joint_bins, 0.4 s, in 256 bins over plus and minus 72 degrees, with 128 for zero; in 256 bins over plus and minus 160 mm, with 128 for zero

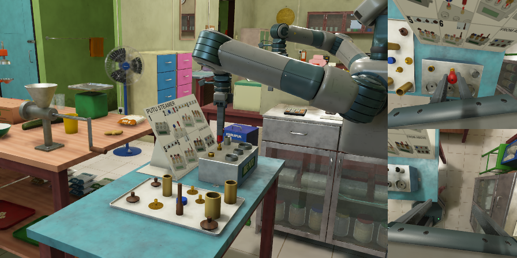R joints 124 60 -104 113 -68 98 -128, 505 -353 320, 0 0 -100, 0 -100 0, 128. L joints 109 21 -109 100 -74 75 -86, 587 52 177, 0 0 -100, 33 -94 0, 27. Torso joints 637. Base. Camera -25 1260 550, 50 -82 -26, -85 -53 2

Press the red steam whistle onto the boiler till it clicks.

128 128 128 128 128 128 128 255 125 128 127 128 125 126 129 35 128 128 128 128
